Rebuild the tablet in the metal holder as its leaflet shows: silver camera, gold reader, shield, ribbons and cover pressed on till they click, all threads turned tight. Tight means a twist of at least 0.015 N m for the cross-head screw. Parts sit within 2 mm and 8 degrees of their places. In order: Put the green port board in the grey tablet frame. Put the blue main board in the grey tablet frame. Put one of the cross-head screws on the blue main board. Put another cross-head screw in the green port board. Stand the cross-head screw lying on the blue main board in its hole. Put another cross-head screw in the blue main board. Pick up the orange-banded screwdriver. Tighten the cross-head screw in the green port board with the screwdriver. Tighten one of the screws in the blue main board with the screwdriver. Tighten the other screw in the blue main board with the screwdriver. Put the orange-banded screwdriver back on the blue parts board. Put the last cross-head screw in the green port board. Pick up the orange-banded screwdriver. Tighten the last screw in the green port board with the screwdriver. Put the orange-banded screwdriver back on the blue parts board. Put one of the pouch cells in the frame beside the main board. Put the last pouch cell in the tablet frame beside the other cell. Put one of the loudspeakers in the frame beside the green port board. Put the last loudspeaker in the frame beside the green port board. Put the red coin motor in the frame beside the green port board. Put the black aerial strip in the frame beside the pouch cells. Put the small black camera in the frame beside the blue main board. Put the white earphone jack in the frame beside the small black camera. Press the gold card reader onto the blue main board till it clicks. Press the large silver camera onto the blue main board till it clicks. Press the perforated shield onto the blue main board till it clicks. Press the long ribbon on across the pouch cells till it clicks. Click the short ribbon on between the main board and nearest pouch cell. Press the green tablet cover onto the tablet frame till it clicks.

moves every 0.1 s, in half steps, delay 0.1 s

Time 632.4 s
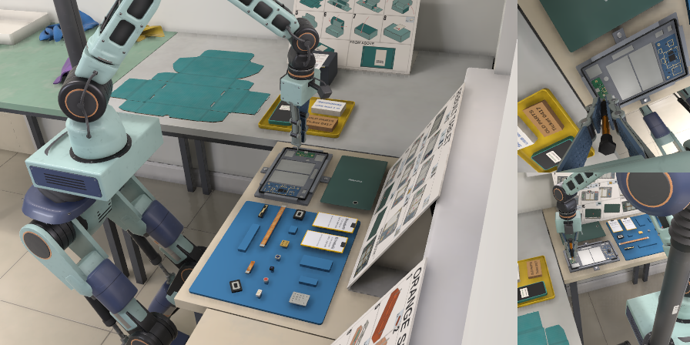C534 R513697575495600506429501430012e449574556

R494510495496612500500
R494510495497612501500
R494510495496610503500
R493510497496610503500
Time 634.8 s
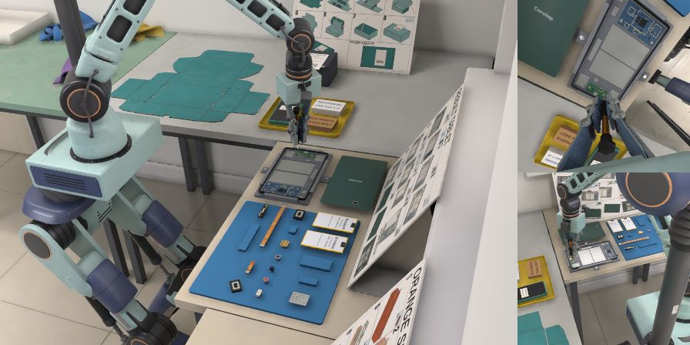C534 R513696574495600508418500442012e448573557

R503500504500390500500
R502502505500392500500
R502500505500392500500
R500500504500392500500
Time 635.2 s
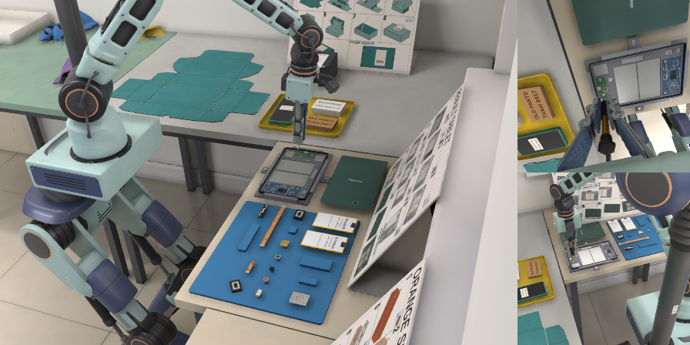C534 R514696575491600501489500401012e451576554

R499500506500392500500
R499500506500390500500
R497500505500392500500
R496500505500392500500
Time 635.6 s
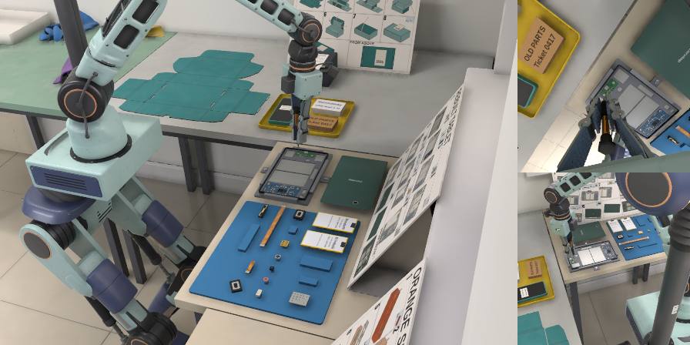C534 R514696576494600493566499425012e452577552

R496500503500392500500
R497500501500390500500
R497498501500392500500
R496498500500392500500e492496465
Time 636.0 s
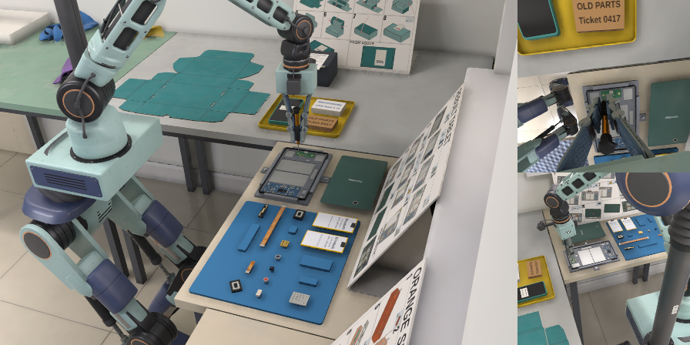C534 R513696577501600490600499498012e451575548

R496500500500392500500
R496500498500392500500
R496500498502390501500
R497500496502398501500
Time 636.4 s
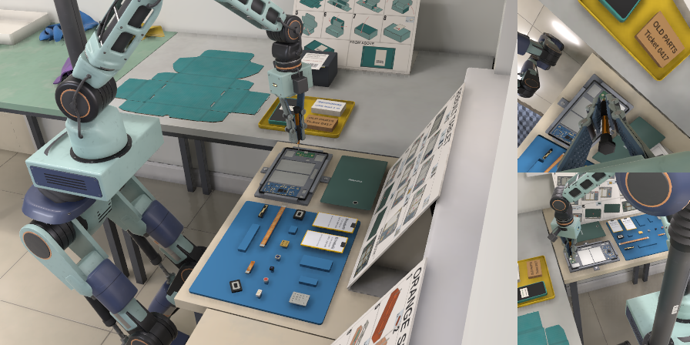C534 R512696576508599493569499572012e449575539

R499500497500436500500
hold
R499500502500498500500
hold
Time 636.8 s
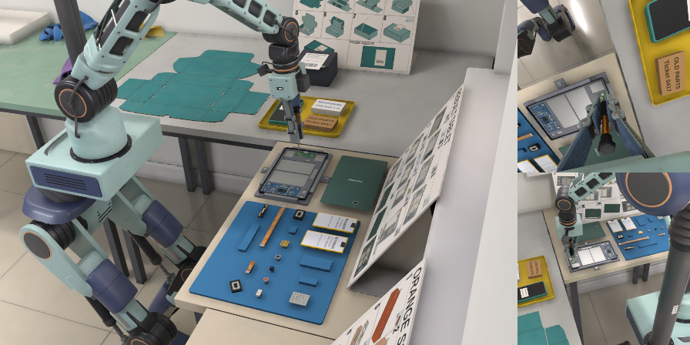C534 R512696576509599496546499589012e449576535

R498502499
R499506497
R499510497497500501500
R498510499
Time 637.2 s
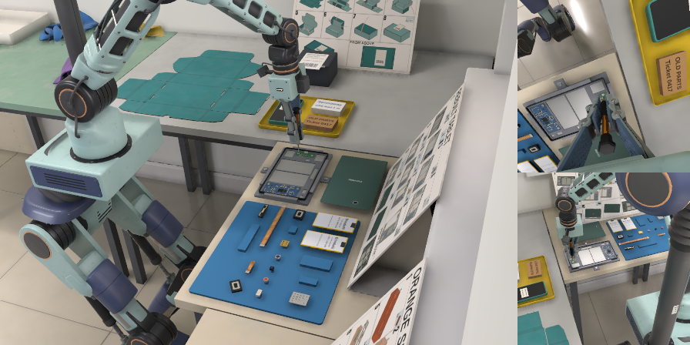C534 R512697576509599495546500589012e449576535

R500508500500508500500
R502508501500546500500
R504510502500588500500
R504510502500608500500
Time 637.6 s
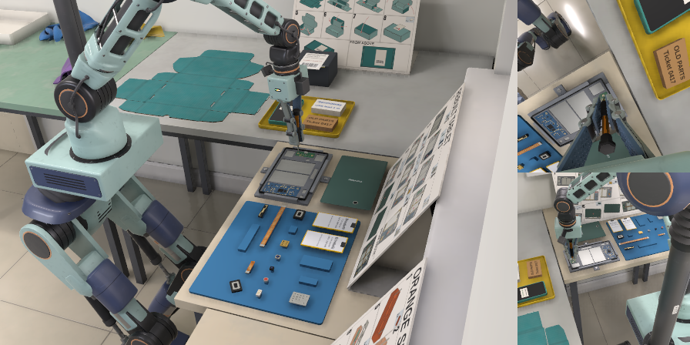C534 R512697576507599492573500568012e450576540

R504510502501610498500
R504510500501610498500
R504510500500610500500
R505510498502610501500
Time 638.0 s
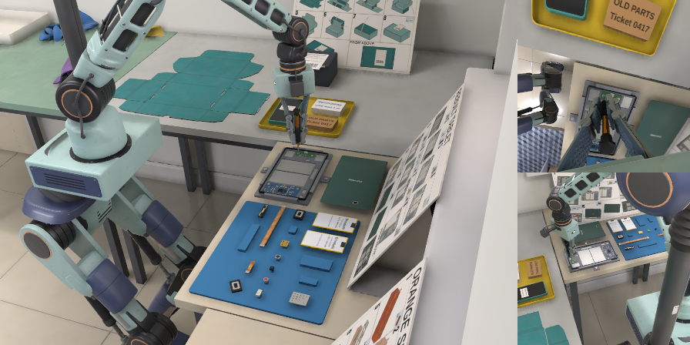C534 R513697576500600490600500492012e452576548

R504510497501612498500
R504510497499612497500
R504510497499612497500
R502510496501610498500
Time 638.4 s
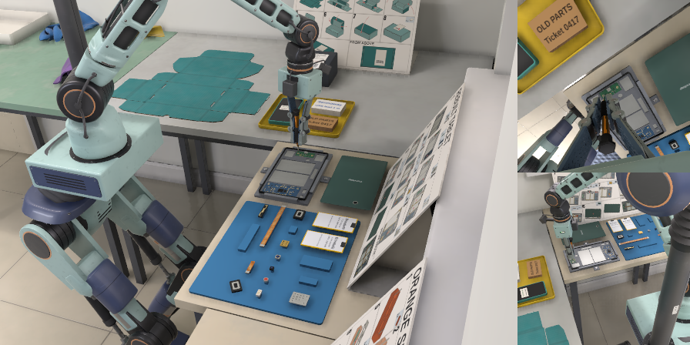C534 R514697576493600494561500421012e452577552

R502510496501610498500
R502510496500610500500
R500510496498612499500
R498512495498610499500
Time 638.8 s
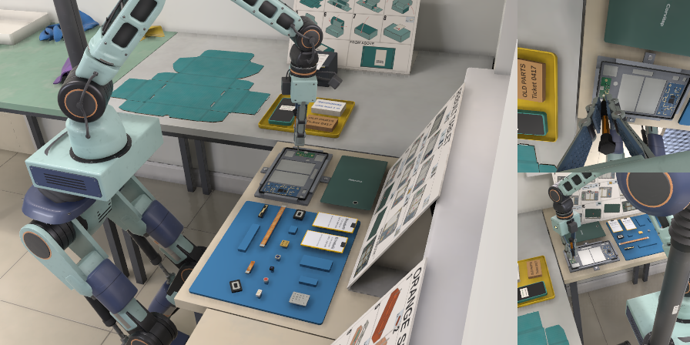C534 R514697575492600502483501401012e451576555

R496514494497610501500
R496514494497610501500
R495514496497610501500
R494514495496612500500
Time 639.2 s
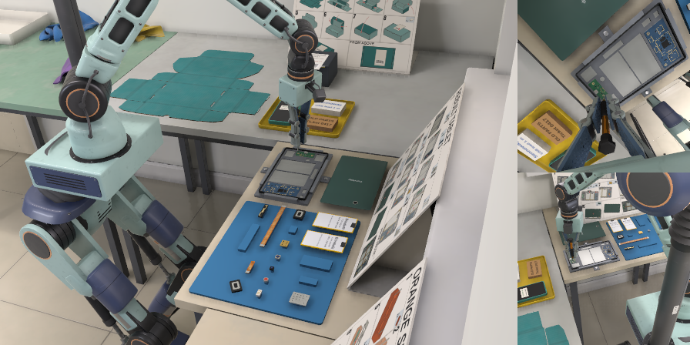C534 R513697574496600508416501446012e448573559

R495514497497610501500
R495514497497612501500
R495514497496610503500e488496530
R495514497496612503500
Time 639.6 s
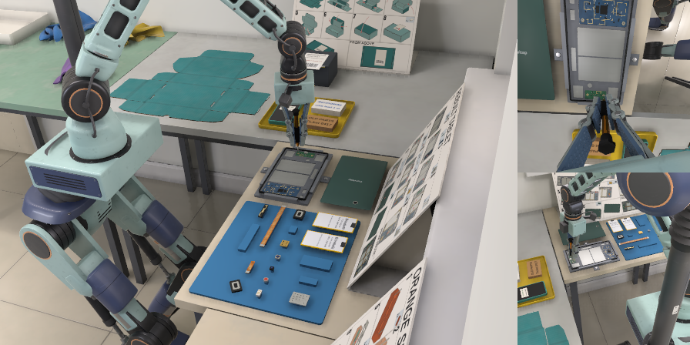C534 R512697574503600508404501526012e443571564

R495514497497610501500
R494514499497612501500
R496514500497604501500
R496512498499566502500
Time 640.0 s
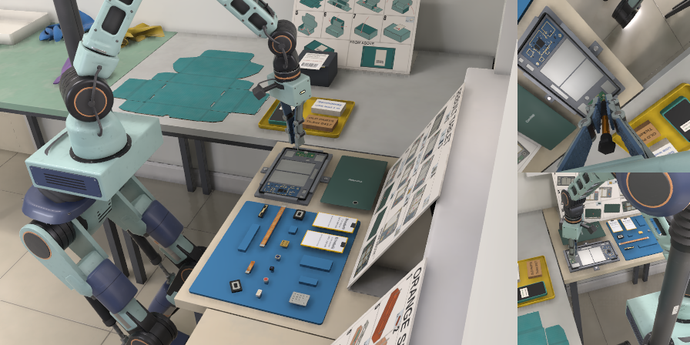C534 R512697575509600504452501588012e439570573

R497512496498524504500
hold
hold
R499502497498500499500
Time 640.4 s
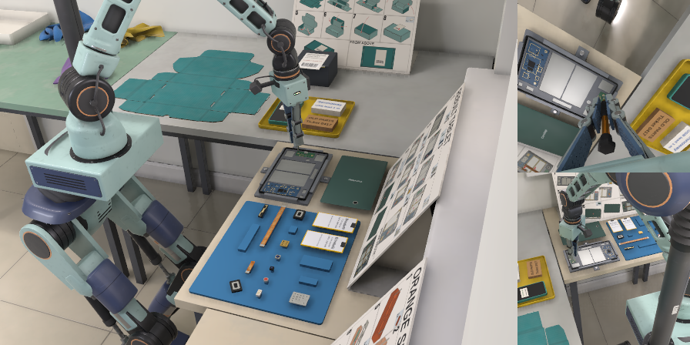C534 R512697575509600503461500592012e439570574

R499492497501494498500
R501490498501454498500
R503494499500412500500
R504500497500396500500
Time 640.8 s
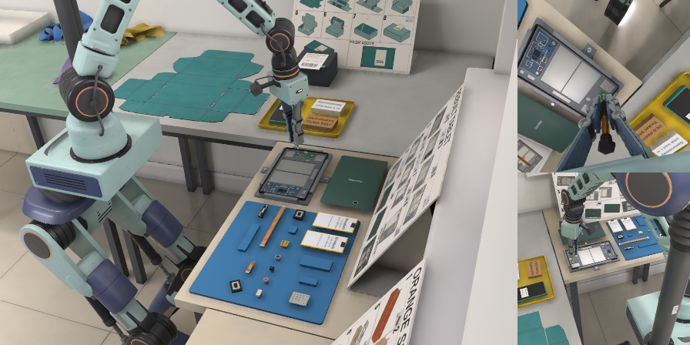C534 R512696574508599506432501574012e439569570

R504500497502392501500
R504500497502392501500
R505500498500390500500
R504500500500392500500
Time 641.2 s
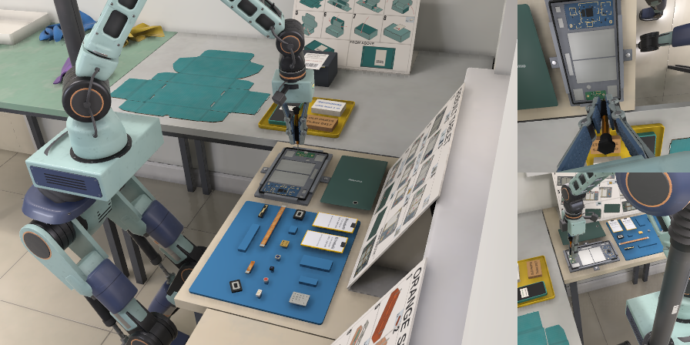C534 R513696574501600509400501500012e444571562

R504500500500392500500
R506502501500392500500
R505502503500390500500
R503500504500392500500
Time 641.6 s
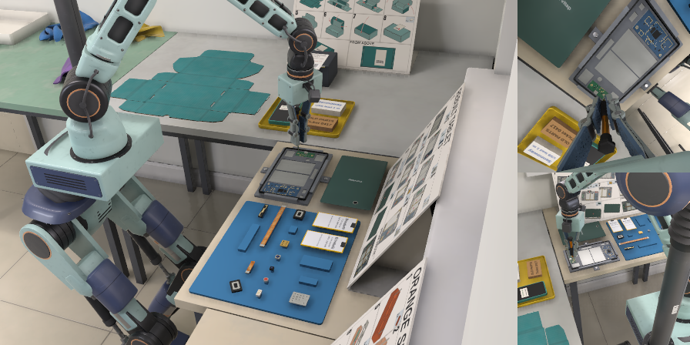C534 R514696574494600506432501427012e449574557

R500500504500390500500
R502500505500392500500
R502500505500392500500
R500500504500392500500
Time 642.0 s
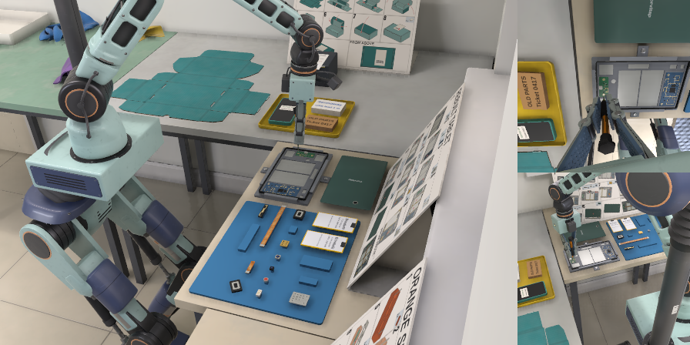C534 R514696575491600499509500400012e451576554

R498500508500390500500
R497500507500390500500
R497500505500390500500
R497500501500392500500
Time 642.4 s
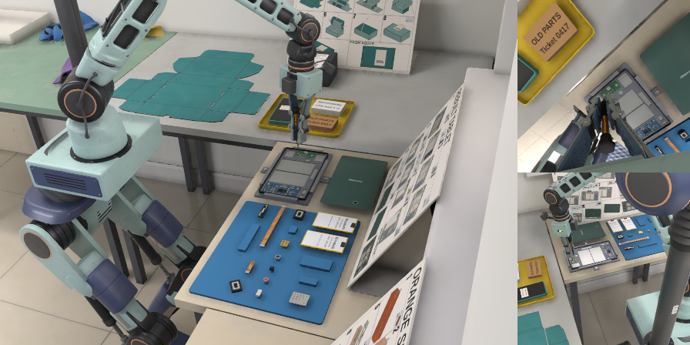C534 R514696576495600493580500440012e452576552

R496500503500392500500
R495498502500390500500
R496498500500390500500
R496500498500392500500
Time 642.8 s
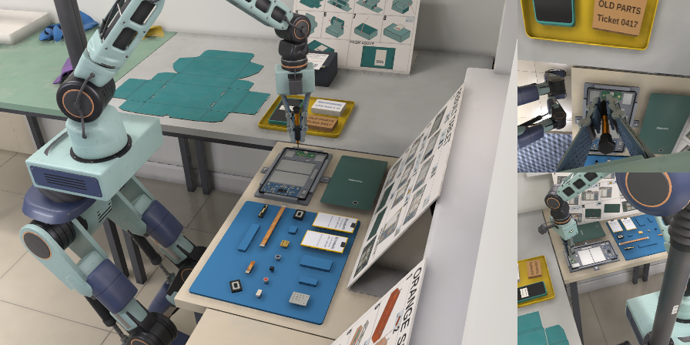C534 R513696577502600491598499519012e450575547

R496500498500392500500
R496500498500392500500
R497500496500400500500
R497500496502438501500
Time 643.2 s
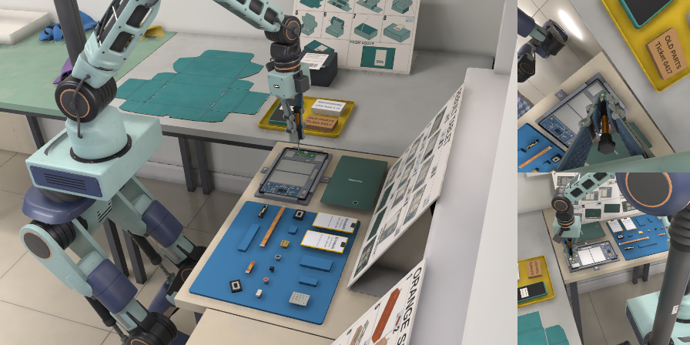C534 R512696576509599494555500584012e448575539

R498500499502478501500
R499500502500496500500
hold
R500500500
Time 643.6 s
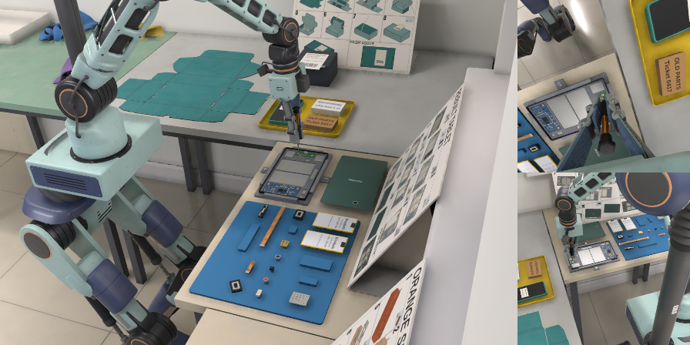C534 R512696576509599496546500589012e448575537

R501506498
R499510497
R499510497
R501508498500508500500
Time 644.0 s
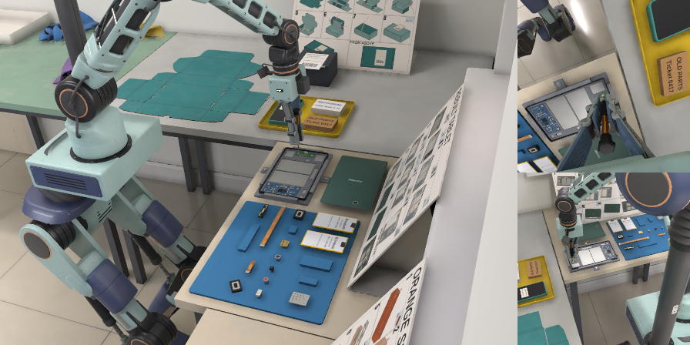C534 R512697576509599496546500589012e449575537

R502508501499546502500
R504510502499588502500
R504510502500608500500
R504510502501610498500
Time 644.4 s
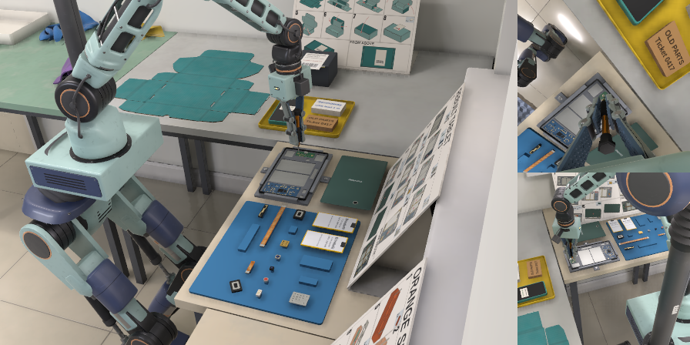C534 R512697576505600492585500552012e450575544

R504510500500612500500e511508528
R504510500500610500500
R503510499501610498500
R504510497501610498500
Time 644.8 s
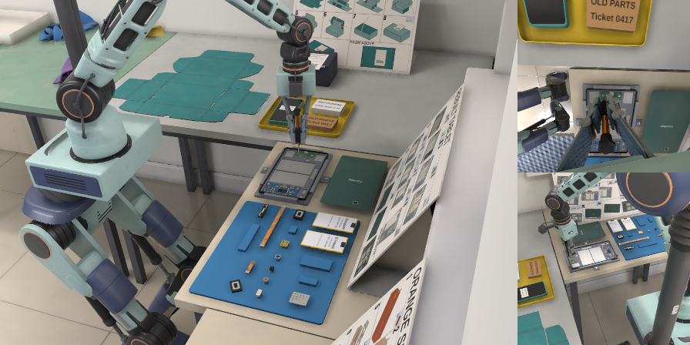C534 R513697576498600491596499472012e452576549

R504510497501610498500
R504510497501610498500
R502510496501612498500
R502510496501612498500
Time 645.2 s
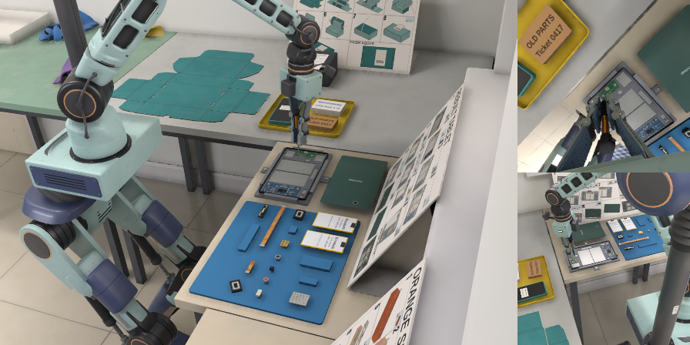C534 R514697575493600497543500410012e452576553

R502510496498610499500
R501510498498610499500
R500512496498610499500
R498514495498610499500
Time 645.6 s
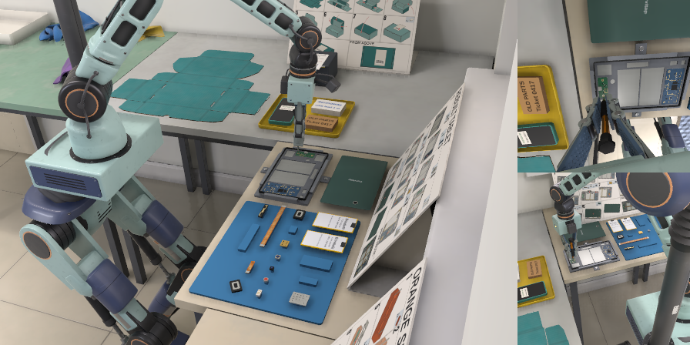C534 R514697575493600503463500407012e450575557

R495514496498610499500
R495514496497610501500
R495514496497612501500
R495514496497610501500
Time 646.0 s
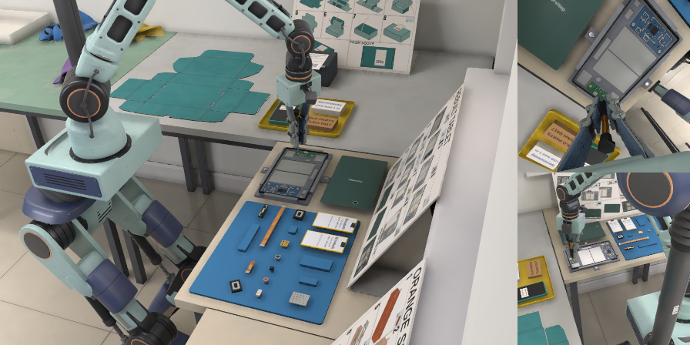C534 R513697574498600508406501465012e447573561

R495514497497610501500
R495514497497612501500
R496514498497612501500
R496514498497612501500
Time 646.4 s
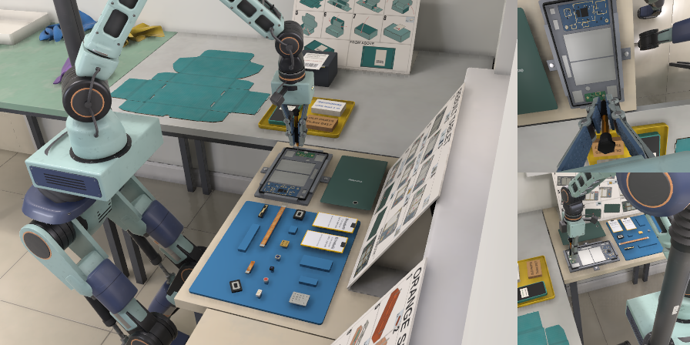C534 R512697574505600508411501546012e442571568

R496514498496610503500
R496514498497602501500
R496512498497566501500
hold
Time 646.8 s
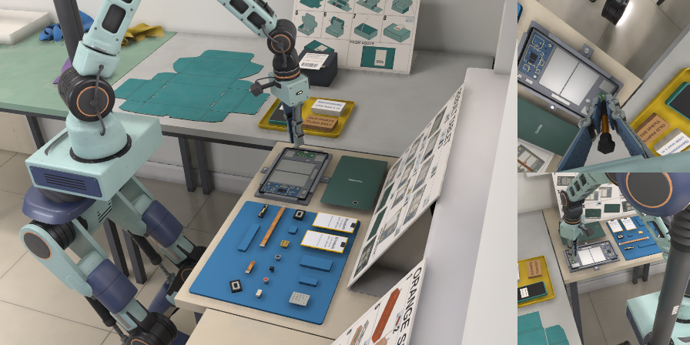C534 R512697575509600503460501592012e439571576

R500512496498506504500
hold
hold
R499502497498500499500
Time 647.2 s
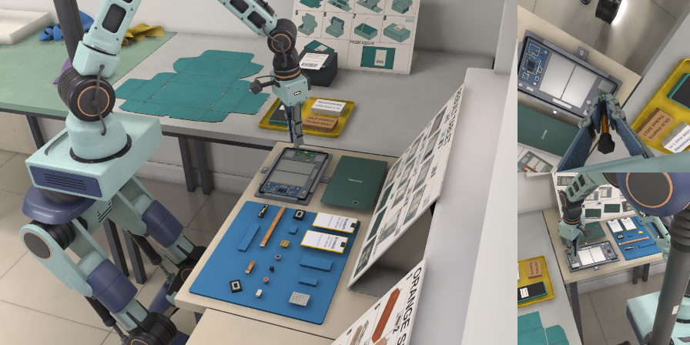C534 R512697575508600503462500592012e439571576

R499492497499492497500
R501490498501454498500
R504494497503412499500
R504500495502394501500
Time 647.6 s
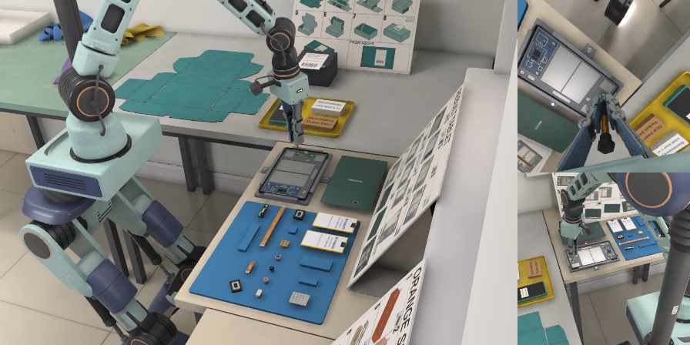C534 R512696574508600506433501574012e439570571

R504500497500390500500
R503500499500392500500
R505500498500392500500
R505500498502392501500
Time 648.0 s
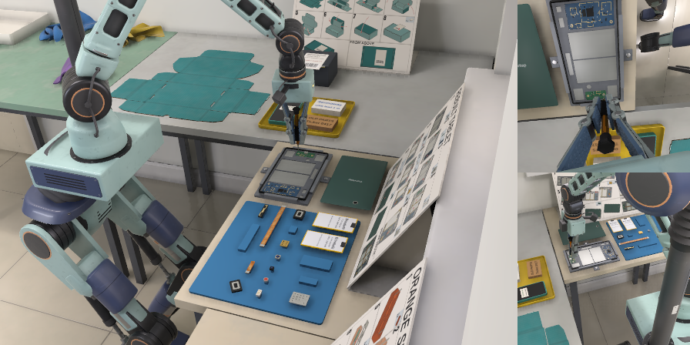C534 R513696574501600509400501500012e444571563

R504500502502392501500
R504500502500390500500
R504500502500390500500
R503500504500390500500
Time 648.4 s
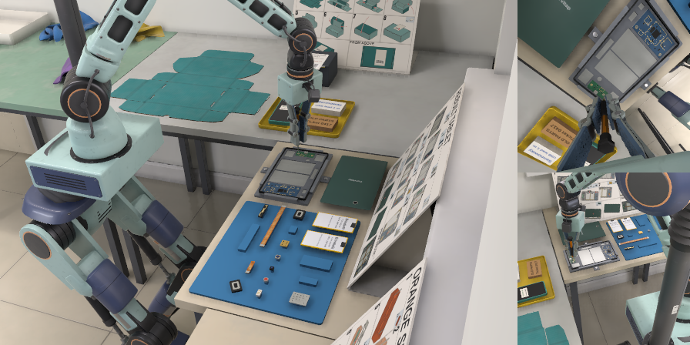C534 R514695574494600507432501426012e448574558

R503502504500392500500
R503500504500392500500
R500500504500392500500
R499500506500390500500
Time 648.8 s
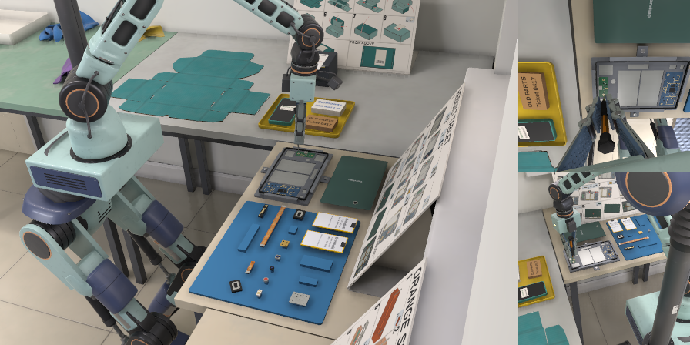C534 R514696575491600499509500400012e451576556

R498500508500390500500
R499500506500390500500
R497500505500392500500
R496500503500392500500
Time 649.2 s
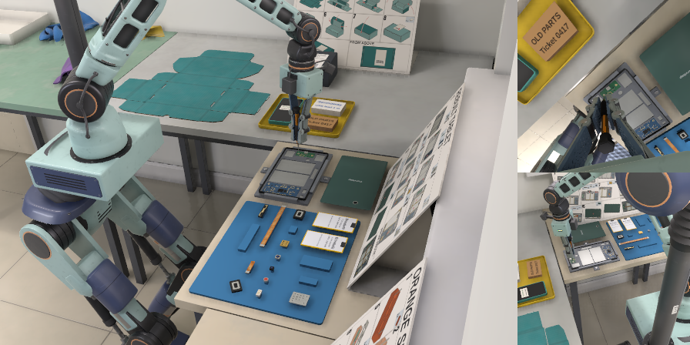C534 R514696576495600492580500440012e451576553

R496500503500392500500
R496500500500392500500
R496500500500392500500
R496500498500392500500
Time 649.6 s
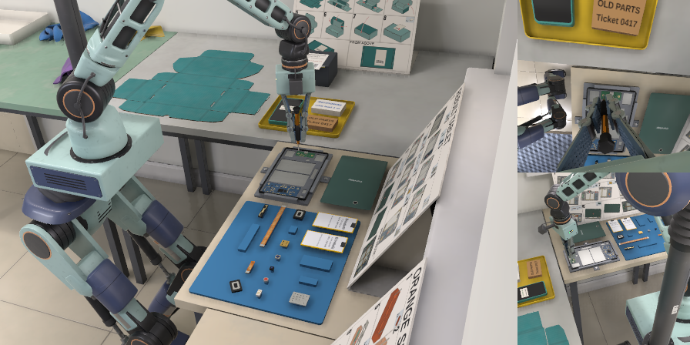C534 R513696576502600490598500518012e450575548

R496500498502392501500
R495500497502392501500e495500451
R497500496500398500500
R499500497500436500500
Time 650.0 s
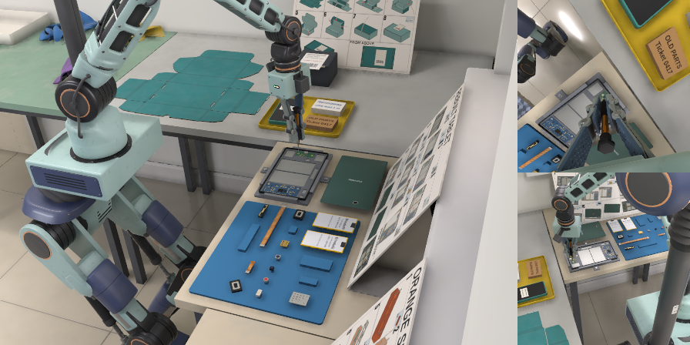C534 R512696576508599494555500584012e448574539

hold
R500500500500498500500
R500500500
hold
R499504497
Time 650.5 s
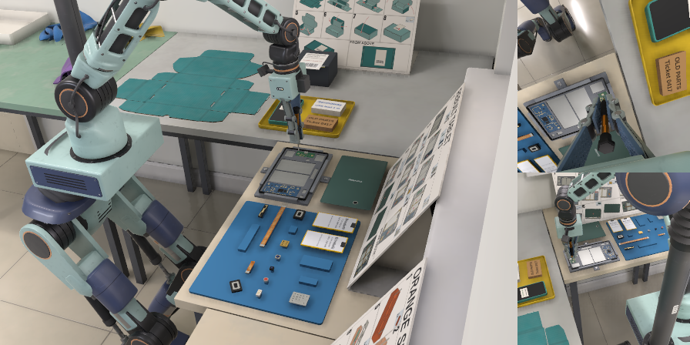C534 R512696576509600496546500589012e448575538

R500510496499500502500
R499512497
R500508500500508500500
R502508501500546500500
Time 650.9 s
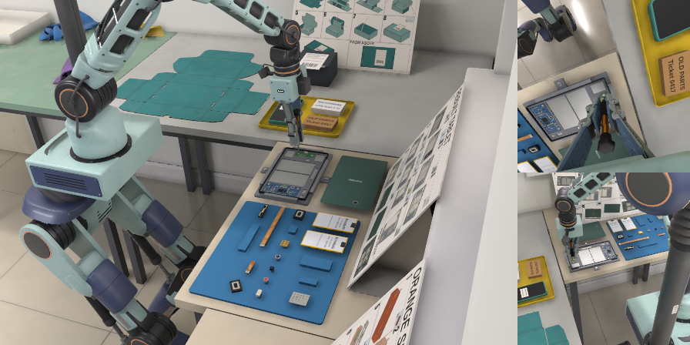C534 R512697575508600495548500588012e449575538

R504510502500588500500
R504510502500606500500
R504510502500610500500
R504510500501612498500
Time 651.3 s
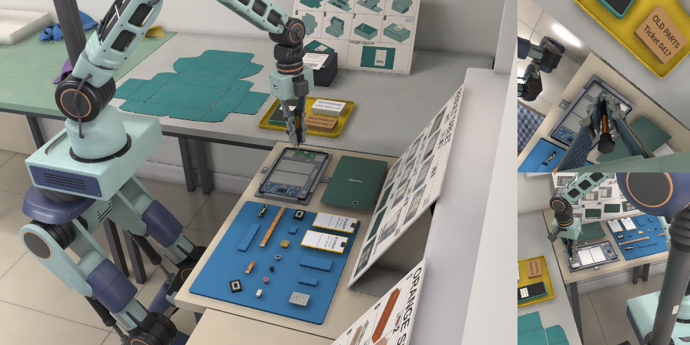C534 R512697576502600492594501534012e451575546

R504510500501612498500
R505510498501610498500
R505510498501612498500
R505510498499612497500
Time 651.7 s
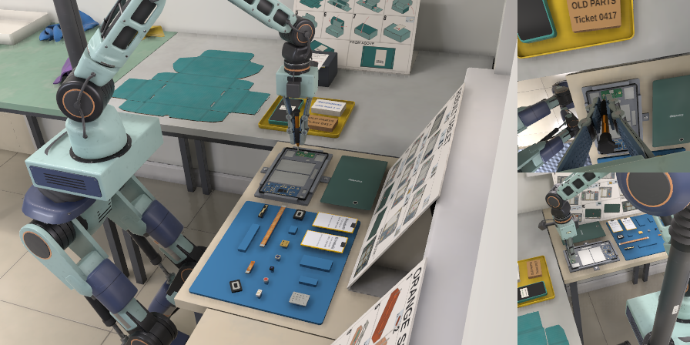C534 R513697576496600494588501452012e452576551

R504510497499610497500
R504510495499612497500
R503510495499612497500
R503510495499612497500
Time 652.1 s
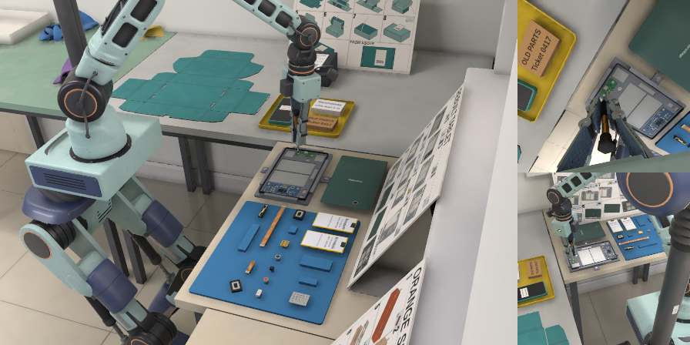C534 R514697575493600499524501403012e451576555

R501510494498610499500
R499512493498610499500
R497514492496610500500
R497514492496612500500
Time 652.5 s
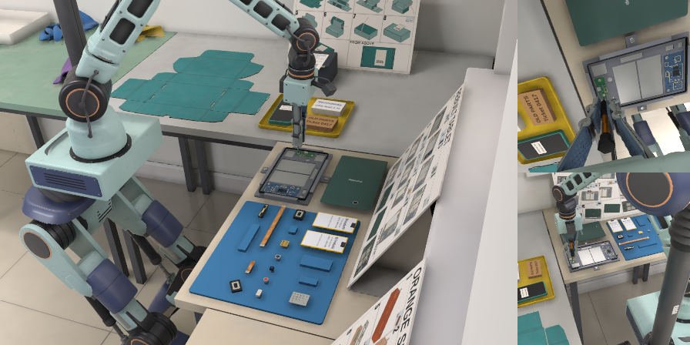C534 R514697575495600505445502417012e449574558

R495514493497612501500
R495514493497610501500
R494514495496610503500
R494514495496610503500
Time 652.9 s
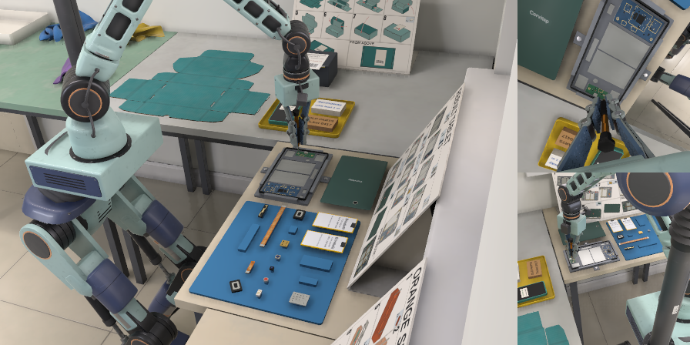C534 R513697574501600508401502485012e445572563

R493514497496612503500
R495514497496610503500
R496514500496610503500
R496512500497612501500
